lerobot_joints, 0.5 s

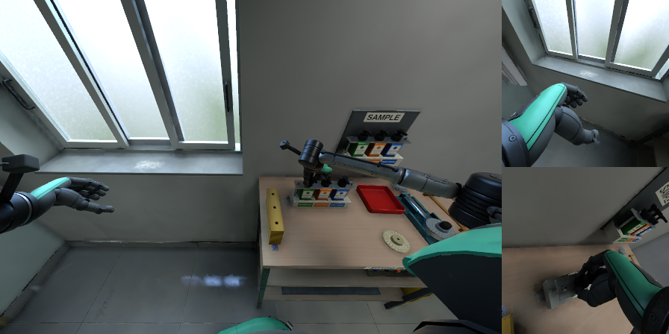R joints 53 65 -66 106 36 -91 103, 477 -381 130, 0 0 -100, 47 -88 0, 24, tips 15 28 124, 24 67 125, 6 66 124, -10 40 62, -21 40 56. L joints 36 89 -43 130 50 -42 95, 467 254 254, 25 -51 -82, -91 -42 -1, 64, tips 15 -7 124, 21 -86 125, 4 -86 126, -12 -87 121, -28 -89 109. Torso joints 334. Base. Camera 102 -24 600, 72 -22 -65, -28 -96 1
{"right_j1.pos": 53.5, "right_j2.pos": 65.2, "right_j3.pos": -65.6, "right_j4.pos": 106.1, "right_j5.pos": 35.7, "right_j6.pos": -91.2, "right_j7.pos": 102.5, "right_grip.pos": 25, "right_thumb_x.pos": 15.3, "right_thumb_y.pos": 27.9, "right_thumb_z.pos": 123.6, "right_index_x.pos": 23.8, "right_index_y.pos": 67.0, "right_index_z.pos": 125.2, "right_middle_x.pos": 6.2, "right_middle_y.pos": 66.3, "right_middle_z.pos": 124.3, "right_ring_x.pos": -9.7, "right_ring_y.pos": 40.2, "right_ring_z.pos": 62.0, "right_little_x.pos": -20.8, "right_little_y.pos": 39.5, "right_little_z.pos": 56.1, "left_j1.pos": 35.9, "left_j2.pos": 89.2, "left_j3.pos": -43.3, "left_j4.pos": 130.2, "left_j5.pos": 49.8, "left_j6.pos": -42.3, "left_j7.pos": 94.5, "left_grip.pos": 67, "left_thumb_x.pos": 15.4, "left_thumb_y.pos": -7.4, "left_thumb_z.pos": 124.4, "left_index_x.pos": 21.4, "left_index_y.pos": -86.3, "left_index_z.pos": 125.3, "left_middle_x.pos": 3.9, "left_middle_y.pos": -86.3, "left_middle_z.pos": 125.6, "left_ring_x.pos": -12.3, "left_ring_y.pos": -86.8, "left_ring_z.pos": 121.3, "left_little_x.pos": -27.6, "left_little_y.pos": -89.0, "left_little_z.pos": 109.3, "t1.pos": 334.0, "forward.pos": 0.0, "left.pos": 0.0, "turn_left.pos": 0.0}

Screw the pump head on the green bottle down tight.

{"right_j1.pos": 57.6, "right_j2.pos": 50.6, "right_j3.pos": -63.3, "right_j4.pos": 88.1, "right_j5.pos": 42.3, "right_j6.pos": -114.0, "right_j7.pos": 131.4, "right_grip.pos": 9, "right_thumb_x.pos": 17.7, "right_thumb_y.pos": 45.7, "right_thumb_z.pos": 118.6, "right_index_x.pos": 22.6, "right_index_y.pos": 57.2, "right_index_z.pos": 123.0, "right_middle_x.pos": 6.3, "right_middle_y.pos": 57.3, "right_middle_z.pos": 121.4, "right_ring_x.pos": -9.7, "right_ring_y.pos": 41.1, "right_ring_z.pos": 56.5, "right_little_x.pos": -21.2, "right_little_y.pos": 40.7, "right_little_z.pos": 52.0, "left_j1.pos": 36.0, "left_j2.pos": 89.4, "left_j3.pos": -43.2, "left_j4.pos": 130.3, "left_j5.pos": 49.8, "left_j6.pos": -42.3, "left_j7.pos": 94.6, "left_grip.pos": 67, "left_thumb_x.pos": 15.5, "left_thumb_y.pos": -7.3, "left_thumb_z.pos": 124.4, "left_index_x.pos": 21.3, "left_index_y.pos": -86.5, "left_index_z.pos": 125.3, "left_middle_x.pos": 3.9, "left_middle_y.pos": -86.5, "left_middle_z.pos": 125.6, "left_ring_x.pos": -12.2, "left_ring_y.pos": -86.1, "left_ring_z.pos": 121.2, "left_little_x.pos": -27.5, "left_little_y.pos": -89.1, "left_little_z.pos": 109.6, "t1.pos": 333.6, "forward.pos": 0.0, "left.pos": 0.0, "turn_left.pos": 0.0}
